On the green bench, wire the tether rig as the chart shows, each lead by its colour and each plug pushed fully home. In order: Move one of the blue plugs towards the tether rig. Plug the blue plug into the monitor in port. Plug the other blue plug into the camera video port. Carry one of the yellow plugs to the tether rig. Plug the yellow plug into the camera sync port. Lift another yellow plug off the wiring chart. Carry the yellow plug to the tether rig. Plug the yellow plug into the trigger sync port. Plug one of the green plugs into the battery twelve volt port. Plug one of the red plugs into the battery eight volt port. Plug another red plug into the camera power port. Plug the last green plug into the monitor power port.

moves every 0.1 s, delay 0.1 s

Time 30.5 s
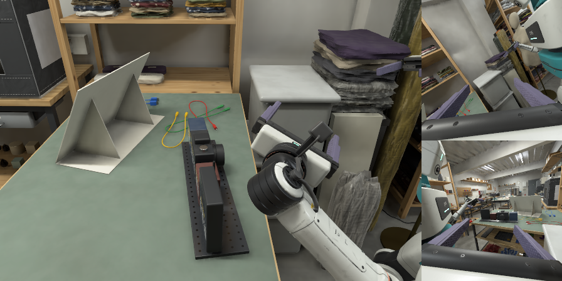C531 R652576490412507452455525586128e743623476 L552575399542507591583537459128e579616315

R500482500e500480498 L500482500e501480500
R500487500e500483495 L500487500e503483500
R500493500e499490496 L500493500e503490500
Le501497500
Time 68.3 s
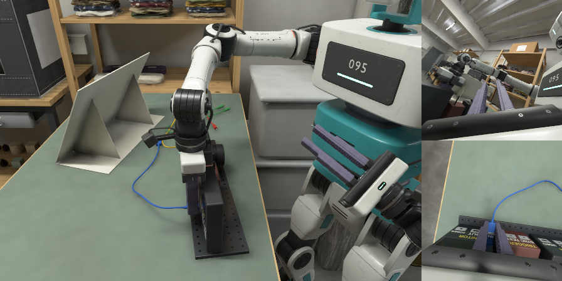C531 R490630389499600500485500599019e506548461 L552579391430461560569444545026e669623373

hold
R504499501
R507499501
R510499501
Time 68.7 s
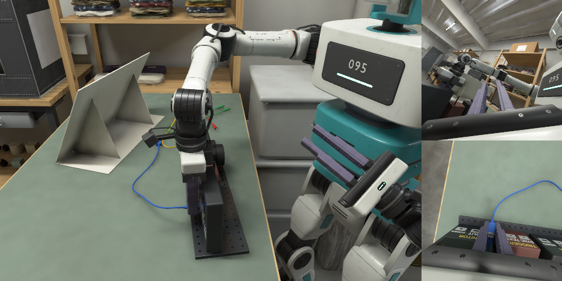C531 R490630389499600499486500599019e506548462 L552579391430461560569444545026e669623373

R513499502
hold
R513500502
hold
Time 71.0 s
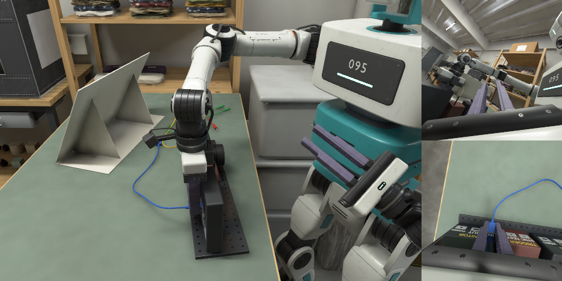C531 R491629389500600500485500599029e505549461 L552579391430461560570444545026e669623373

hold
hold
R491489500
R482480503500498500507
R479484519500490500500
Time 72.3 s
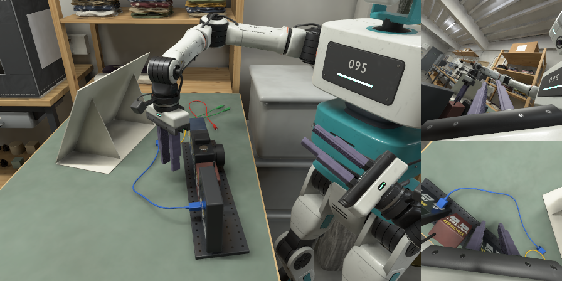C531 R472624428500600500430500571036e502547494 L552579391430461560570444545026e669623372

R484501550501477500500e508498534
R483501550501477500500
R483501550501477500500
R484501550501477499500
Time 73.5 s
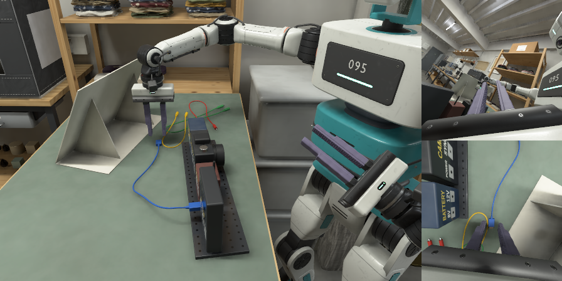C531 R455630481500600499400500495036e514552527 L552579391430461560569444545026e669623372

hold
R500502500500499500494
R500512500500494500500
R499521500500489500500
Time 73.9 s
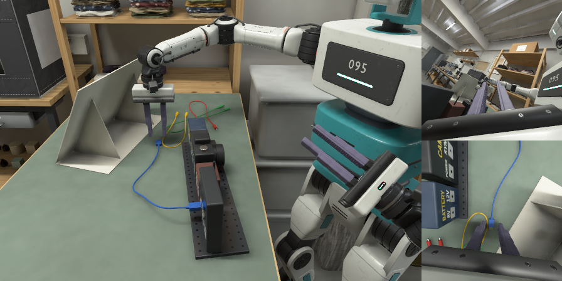C531 R455631481500600499400500494036e514552527 L552579391430461560570444545026e669623372

R498521499500491500500
R496514499
R493507499
R489502498
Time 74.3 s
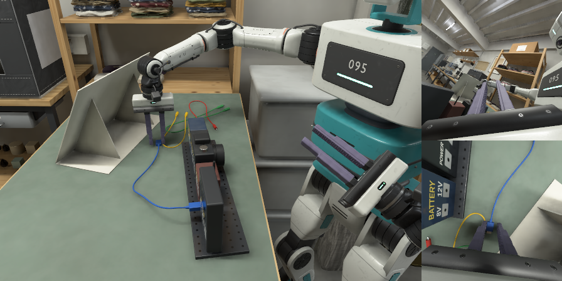C531 R454639481500600500401500484030e513555525 L552579391430461560569444545026e669623372

R487500497
R489500498
hold
R501500501e500497501
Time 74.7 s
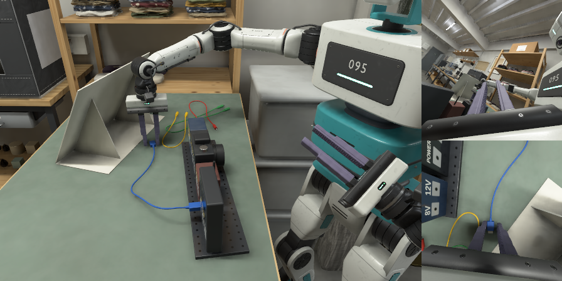C531 R449639480500600500401500484030e510556521 L552579391430461560569444545026e669623372

Re501497502
R501499500
hold
hold
R500503499500493500500
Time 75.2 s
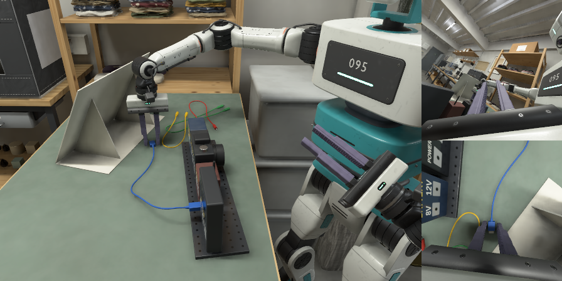C531 R449639480500600500401500484030e510555521 L552579391430461560569444545026e669623373

R500505498500486500500
R500504498501490500500
hold
R500500500500499500500
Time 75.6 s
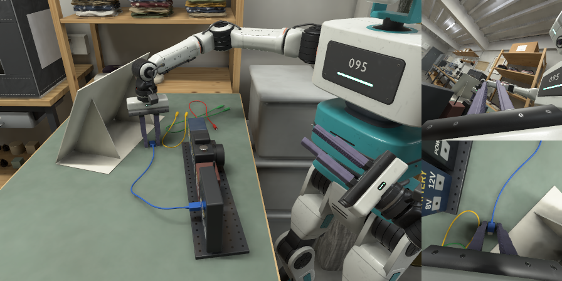C531 R449640479500600500404500471030e510556520 L552579391430461560569444545026e669623373

R500500500500500500470
hold
R500500500
hold
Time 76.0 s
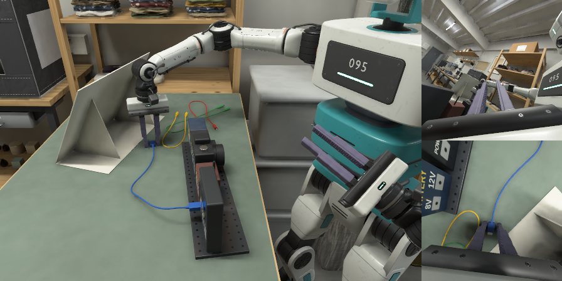C531 R449640479500600500404500471030e510556520 L552579391430461560570444545026e669623373

hold
hold
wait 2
R500485500
R501471498500501500500
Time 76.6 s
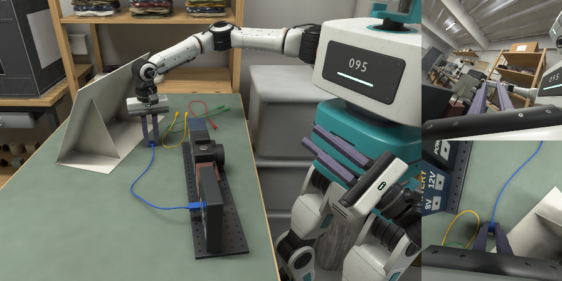C531 R450640479500600501404500471019e510556520 L552579391430461560569444545026e669623373

R505471493500508500500
R509480488500516499500
R512488482500523499500
R514493478500527500500e498492495
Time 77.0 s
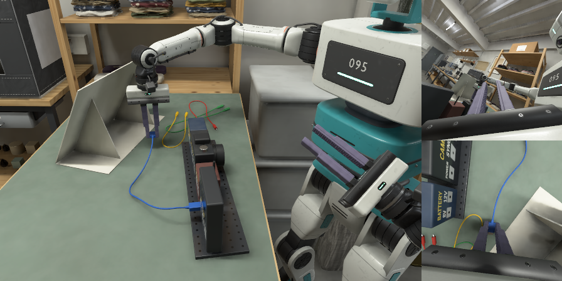C531 R452629475500600500401500488019e511552521 L552579391430461560570444545026e669623373

R515496477500529500500
R515496477499530500500
R515496477499530500500
R515496477500529499500
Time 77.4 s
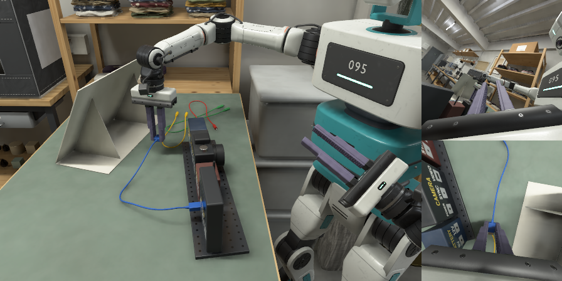C531 R459627465500600500405500531019e510549520 L552579391430461560570444545026e668624372

R515496477500529499500
R515497477500529500500
R515497477500530500500
R515496477500530500500
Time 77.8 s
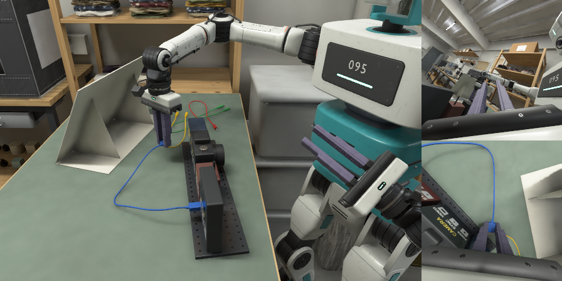C531 R465625455500600500428500569019e508548516 L552579391430461560570444545026e668624372

R515496477500529500500
R515496477500529500500e496492487
R516496477500530499500
R514497478499528499500
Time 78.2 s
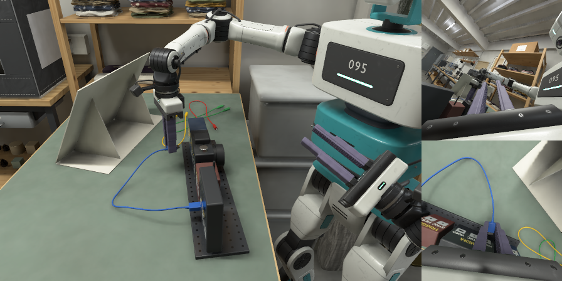C531 R472623445500600501465500594019e506546511 L552579391430461560569444545026e668624372

R508498486499517500500
hold
hold
R500500501500500500500
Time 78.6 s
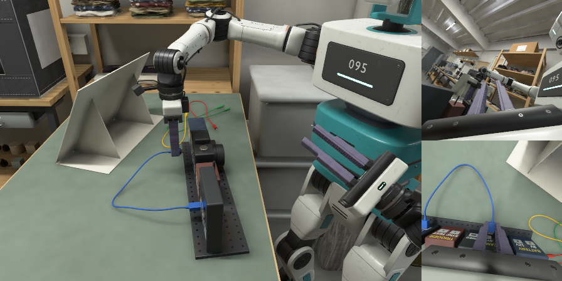C531 R475623440501600500485500599019e506545508 L552579391430461560569444545026e669623373

hold
R500500499
R502502496
R505504492
R506505491
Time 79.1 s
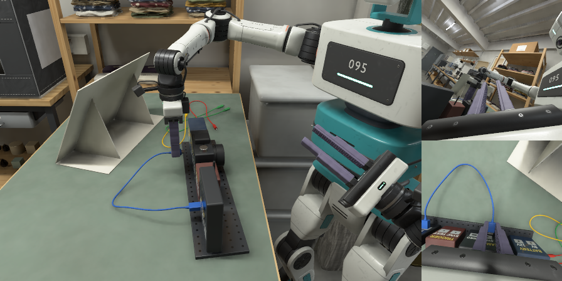C531 R475623439501600500485500599019e505545507 L552579391430461560570444545026e669623372

R505505490
R505505491
R505505491
R505505490
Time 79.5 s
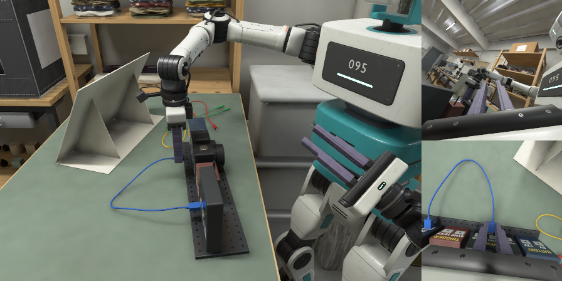C531 R478625435501600500485500599019e504546504 L552579391430461560570444545026e669623372

R505505490
R505505491
R505505491
R505505491
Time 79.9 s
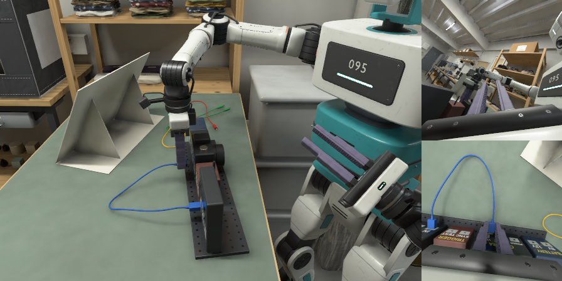C531 R480628431501600500485500599019e504546501 L552579391430461560570444545026e669623372

R505505491
R504503494
hold
hold
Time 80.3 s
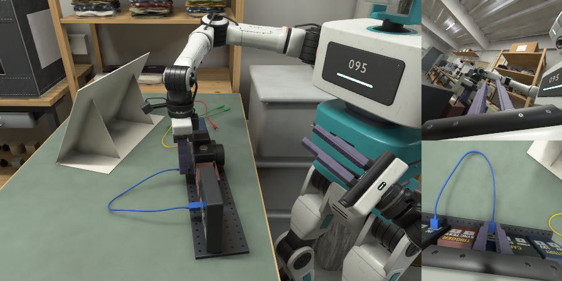C531 R482629427501600500485500599019e503547498 L552579391430461560569444545026e669623372

hold
R503500501
R505500501
R506500501
R507500501
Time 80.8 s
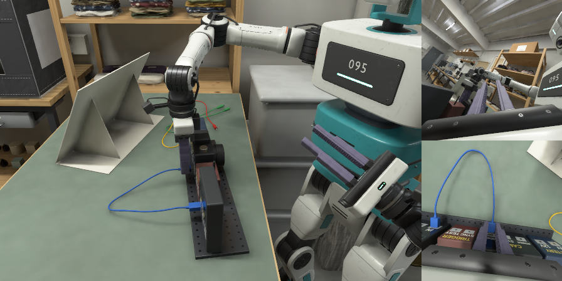C531 R483629428500600500485500599019e503547499 L552579391430461560570444545026e669623372

R506500501
hold
hold
R508500501501500497500
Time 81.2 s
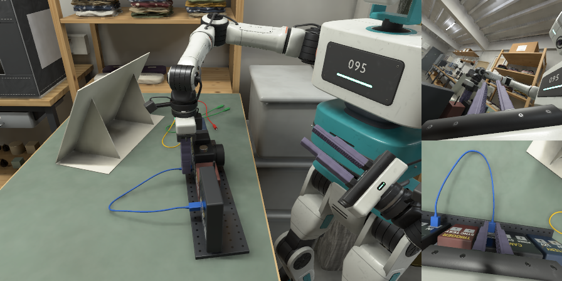C531 R483629428499600499485500599019e503547499 L552579391430461560569444545026e668623372

R510501501501500495500
R511501502501499495500
R513500502501499495500
hold
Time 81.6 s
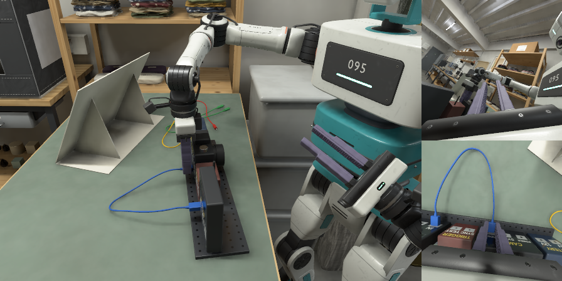C531 R484629428502600500485501599019e503547499 L551579391430461560569443545026e668623372

R508500501
R503499500501500499500
R498499499500499502500
R496499499
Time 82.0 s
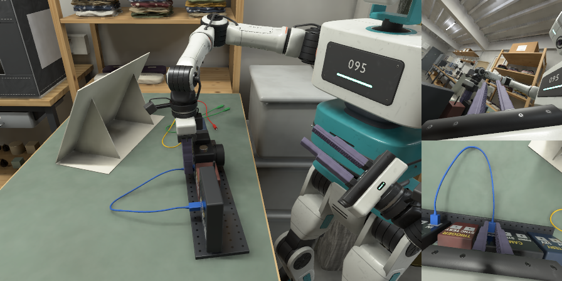C531 R485629428502600500485500599019e503547499 L552579391430461560569444545026e668623372

R496499499500500501500
hold
hold
R498499500
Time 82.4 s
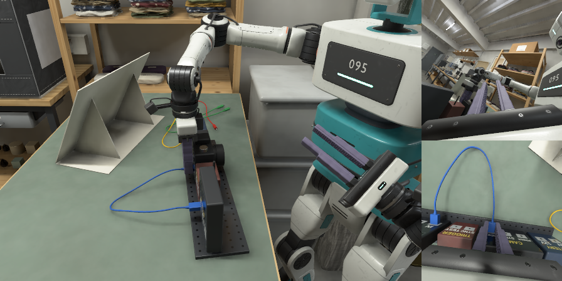C531 R485629428502600501485500599019e503547499 L552579391430461560570444545026e669623372

R499499500499500501510
hold
hold
hold
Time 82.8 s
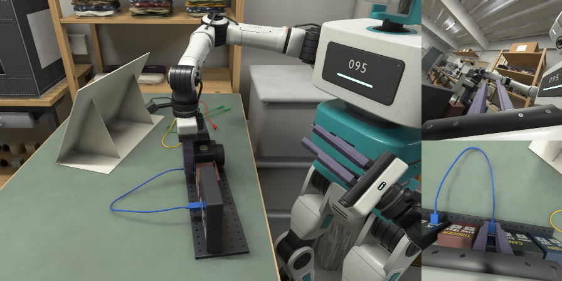C531 R485629428501600500485500599019e503547499 L552579391430461560570444545026e669623372

hold
hold
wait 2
R491489499
R482476497
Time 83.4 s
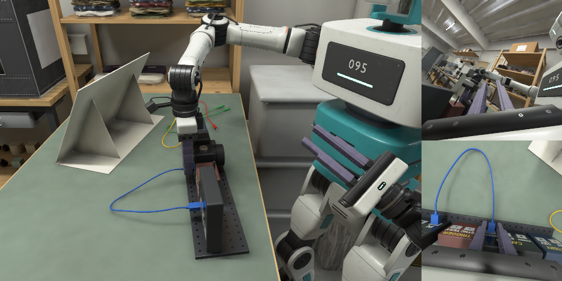C531 R484629428501600500485500599029e503547499 L552579391430461560570444545026e669623372

R477465495
R476460493500500500497
R487462483496497500500e502483490
R500468472490494500500e502488496
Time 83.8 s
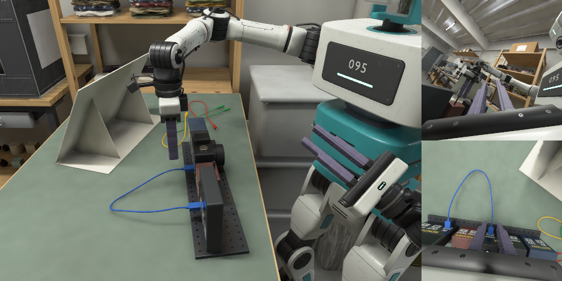C531 R475613425501600499484502599029e503543496 L552579391430461560569444545026e669623373

R511475464487492500500
R518479459485491500500
R520481457484490500500
R521480458484490499500
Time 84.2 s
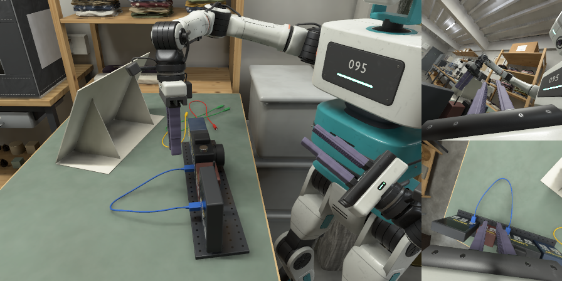C531 R480602409502598479472521594026e504539494 L552579391430461560570444545026e669623372

R521479459484490499500
R521477460484490499500
R521474463484491499500
R520472466483492500500
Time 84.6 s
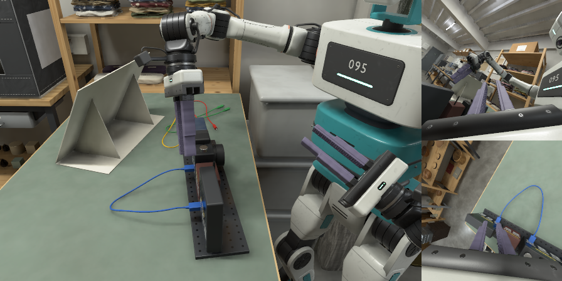C531 R489592391508590457459542581026e503541492 L552579391430461560570444545026e668623372

R520468470482492500500
R519465473482493500500
R519463476483494500500
R520461477483493500500e500502503
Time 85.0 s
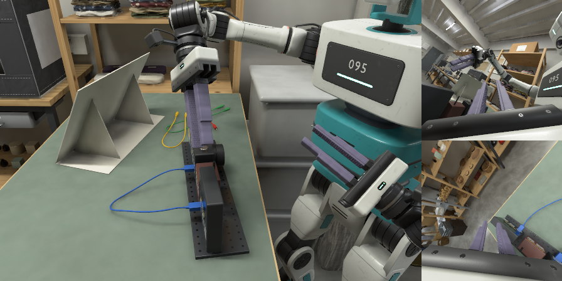C531 R498578378514576437450560562026e503543492 L552579391430461560570444545026e668623372

R520459479482493499500e500502503
R518458481482494499500
R517458484482494500500
R516457488482494500500
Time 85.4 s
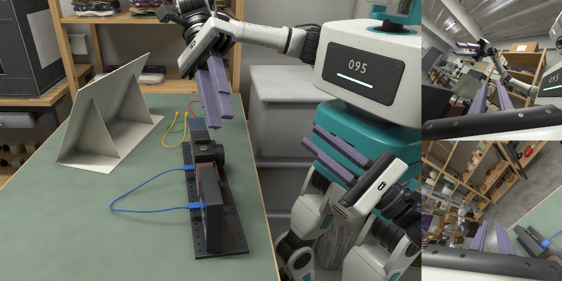C531 R506560369521557421445574539026e503544493 L552579391430461560570444545026e668624372

R513455493482496500500
R511453498481497500500
R510453502481497500500
R508452504481498499500
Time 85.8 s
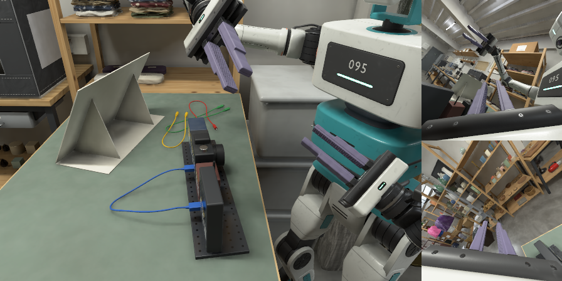C531 R512540367526534409443581514026e503547495 L552579391430461560570444545026e668624372

R507452506482498499500
R509454507482498500500 L498499500499501500503
R512462508481498500500 L488495499494506500500
R514474509482497499500 L476491497489510499500
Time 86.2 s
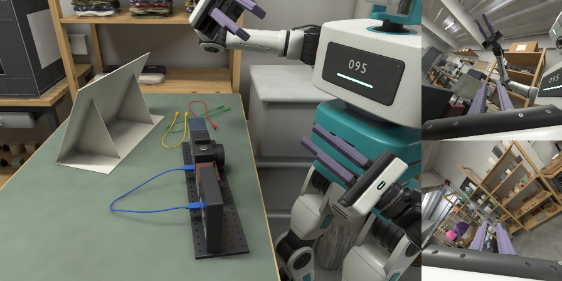C531 R516519370528508404443582490026e503551498 L551578391431462562570444544027e668624371

R518489510485492496500 L468487492486511498500
R521499511488489494500 L468484490486509497500
R514502507493492496500 L480489492491504497500
R506500503 L494496497
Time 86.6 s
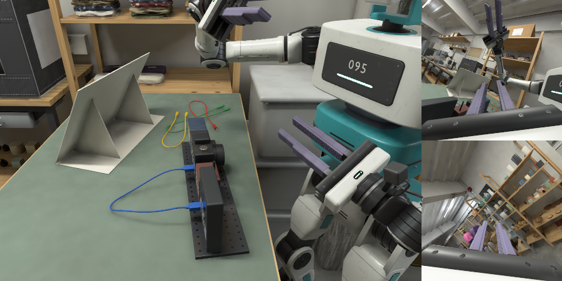C531 R523515374538487408450581468026e503564498 L538572388441478577576451544029e645625344

L500500500
hold
L500501500500500500500
L500500500
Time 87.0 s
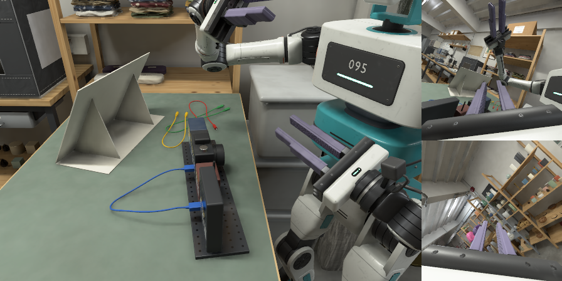C531 R524515374539486409451580466026e503567497 L538572387440479577575451544029e643624341

R508506503498497498500 L492493495496501499500
R520517509494491495500 L478482486490501497500
R527523515490488493500 L469473479486500495500
R528524520489486493500 L467467476486497493500
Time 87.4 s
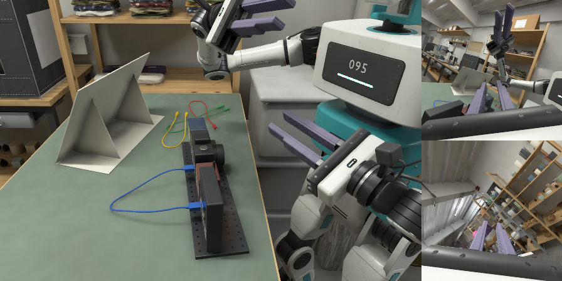C531 R530520377546479414458580458026e505574497 L531567384441488580574453548029e636620333

R525520523488488492500 L471470487486496493500e456457463
R519515525486493491500 L474480506484498493500
R514511527485497490500 L475489519483499493500
R510508530485499490500 L477494522483498494500
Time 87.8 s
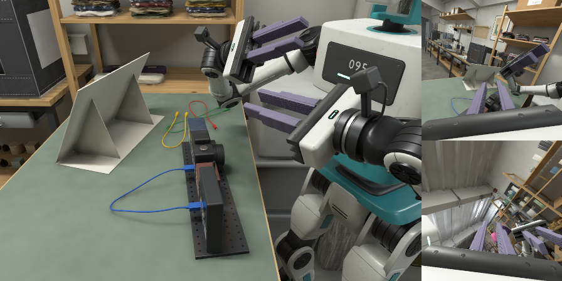C531 R539528387552457427475574438026e515598496 L519556381439513578568458560029e615601316

R508506532485500490500 L478497518483496494500
R506505533484500490500 L479499513483495495500
R503505534485501490500 L480500506483493496500
R501506534486504490500 L481499499484490497500
